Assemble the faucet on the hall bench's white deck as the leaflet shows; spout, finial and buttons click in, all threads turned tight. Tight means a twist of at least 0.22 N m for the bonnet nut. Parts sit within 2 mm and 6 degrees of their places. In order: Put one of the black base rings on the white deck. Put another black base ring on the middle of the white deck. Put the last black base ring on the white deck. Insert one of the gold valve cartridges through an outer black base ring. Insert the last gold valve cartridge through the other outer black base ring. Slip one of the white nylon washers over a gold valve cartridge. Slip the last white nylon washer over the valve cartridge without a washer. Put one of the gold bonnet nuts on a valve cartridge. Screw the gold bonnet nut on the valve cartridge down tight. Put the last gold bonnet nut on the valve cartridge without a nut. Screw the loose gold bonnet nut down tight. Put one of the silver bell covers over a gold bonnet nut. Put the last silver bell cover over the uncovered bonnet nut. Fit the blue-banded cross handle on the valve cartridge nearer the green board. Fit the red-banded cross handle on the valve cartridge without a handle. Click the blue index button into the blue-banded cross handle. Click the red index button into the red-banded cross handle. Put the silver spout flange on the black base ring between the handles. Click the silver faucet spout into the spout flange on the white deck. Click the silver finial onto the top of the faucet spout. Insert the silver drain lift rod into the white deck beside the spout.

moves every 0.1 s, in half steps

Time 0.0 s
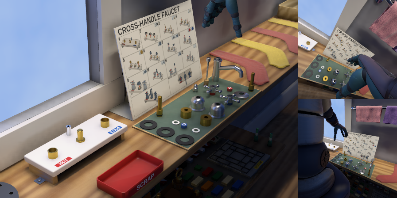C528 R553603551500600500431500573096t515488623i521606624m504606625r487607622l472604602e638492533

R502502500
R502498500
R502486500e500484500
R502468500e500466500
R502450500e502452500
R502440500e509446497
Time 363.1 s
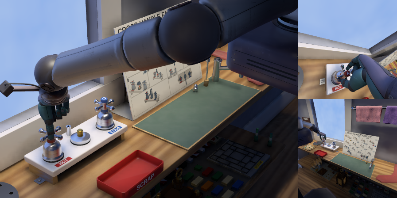C528 R440652492500600500473500596019t515523624i515570625m506543574r490540566l478539560e518562423

R502504500500498500500
hold
hold
hold
Rt500505500i500496500
hold
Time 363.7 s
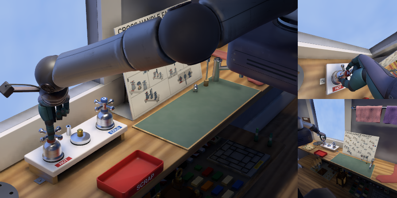C528 R440652491500600500473500596016t515525624i515568625m506543574r490540566l478539560e518562423

Rt500505500
Rt500504500i500496500
Rt500504500
Ri500496500
Rt500499500i499500500
Rt501505498i501494498m500500499r500500499l500500499
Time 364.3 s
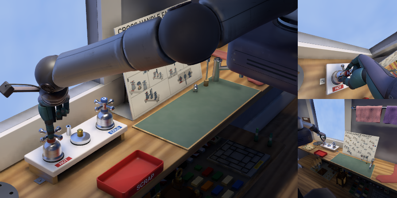C528 R440652491500600500473500596009t515530624i515565625m506543574r490540566l478539560e518562423

Rt501512496i502488496m500500497r500500497l501500497
Rt502517495i503484495
Rm500500497r500500497
Rm500500497r500500497l501500498
Rm500500497l501500498
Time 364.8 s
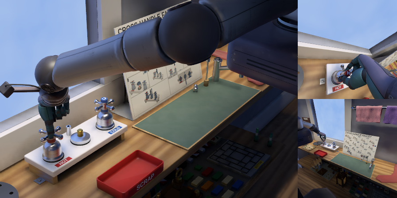C528 R440652491500600500473500596007t515532624i516563625m506543570r490540562l479539556e518562423

Rm500500497r500500497l500500498
Rm500500497r500500497l500500498
hold
Rm500500497r500501497l500501498
hold
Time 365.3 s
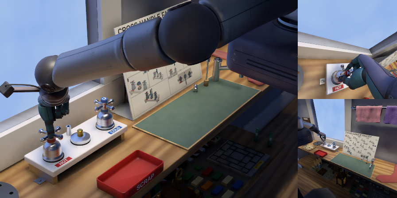C528 R440652491500600500473500596007t515532624i516563625m507544565r491541558l479540553e518562423

R502500500500504500500
R502500500500508500500m500501498r499501499l500501499
R502500500500514500500
R502500500500522502500
R502500500500524500500r500502499l500501499
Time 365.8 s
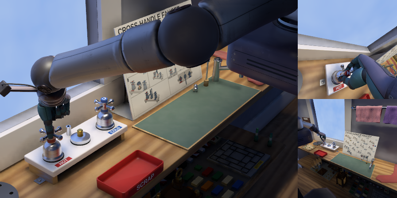C528 R440652491500600500482500598007t515532624i516563625m507545563r490542556l478541552e517564423

R502500500500522500500
R502500502500514500500
R502502502500508500500
R502500500
hold
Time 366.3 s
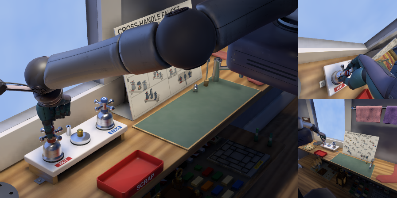C528 R440652492500600500491500600007t515532624i516563625m507545563r490543556l478542551e517566425

hold
hold
hold
Rt501507498i501492498
Rt500499500i500499500
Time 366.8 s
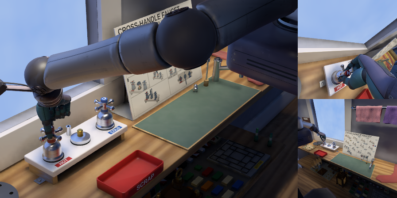C528 R440652491500600500491500600008t515531624i516563625m507545563r490543556l478542551e517565425

Rt500498500i500502500
Rt500496500i500504500
Rt500496500i500504500
hold
Rt500497500i499502500m500499505r500498504l500498504
